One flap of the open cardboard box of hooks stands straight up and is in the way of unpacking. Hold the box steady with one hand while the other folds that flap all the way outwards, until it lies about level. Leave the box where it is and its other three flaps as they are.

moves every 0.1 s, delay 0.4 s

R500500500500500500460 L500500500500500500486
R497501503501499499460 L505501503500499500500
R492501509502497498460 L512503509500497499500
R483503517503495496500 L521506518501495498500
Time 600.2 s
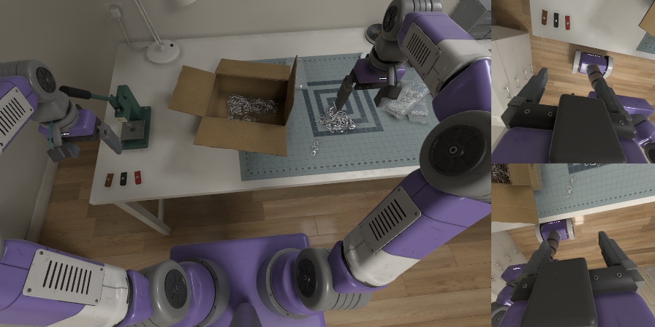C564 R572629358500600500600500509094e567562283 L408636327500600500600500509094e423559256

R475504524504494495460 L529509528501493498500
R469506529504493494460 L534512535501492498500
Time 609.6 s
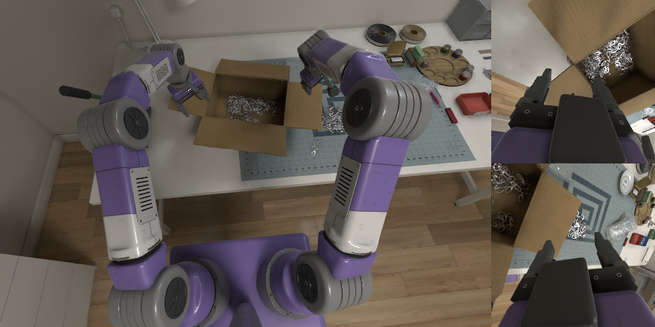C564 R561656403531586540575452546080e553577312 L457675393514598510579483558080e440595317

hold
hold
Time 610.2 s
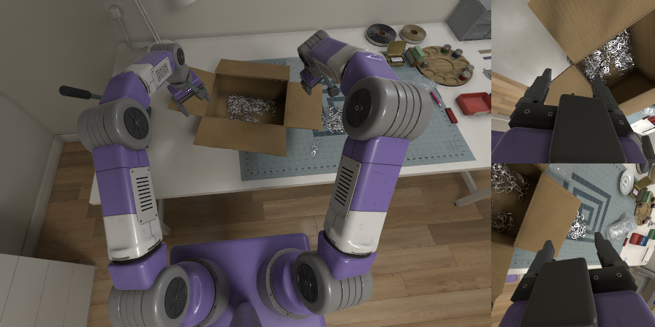C564 R561656403531586540575452546080e553577312 L457675393514598510579483558080e440595317

done
